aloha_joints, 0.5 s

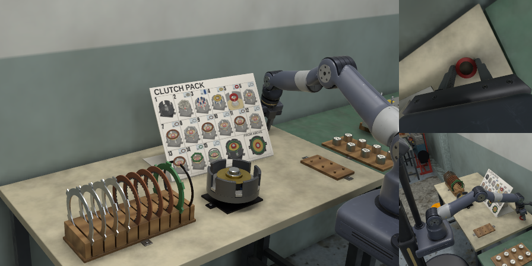R joints 8 76 29 -1 58 4, 783 -105 17, 29 -6 -96, -19 -98 0, 48. Torso joints 494. Base. Camera -614 1181 749, 76 -53 -38, -56 -83 5
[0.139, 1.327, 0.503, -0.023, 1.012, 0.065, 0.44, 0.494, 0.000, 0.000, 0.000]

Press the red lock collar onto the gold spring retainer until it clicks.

[0.140, 1.252, 0.584, -0.023, 1.007, 0.064, 0.35, 0.494, 0.000, 0.000, 0.000]
